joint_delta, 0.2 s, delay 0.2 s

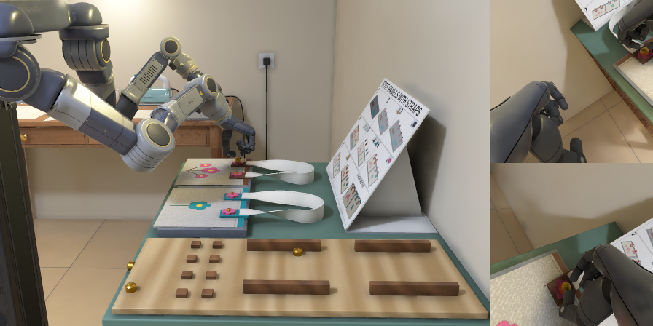R joints -27 57 -51 60 18 -73 42, 480 242 44, 0 0 -100, 86 51 0, 5, tips 18 31 106, 18 60 108, 7 43 74, -10 40 66, -21 39 59. L joints 87 38 -41 112 51 -102 -17, 374 440 127, 0 0 -100, -100 0 0, 30, tips 16 -16 107, 16 -78 108, 6 -44 74, -10 -40 66, -21 -39 60. Torso joints 532. Base. Camera 571 -1152 473, -5 95 -30, 100 5 -1

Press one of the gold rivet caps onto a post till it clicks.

R500500500500500500500495t500505500i500492500m500500500r500500500l500500500 L500500500500500500500501t500501500i500500500m500500499r500500500l500500500 B500500500
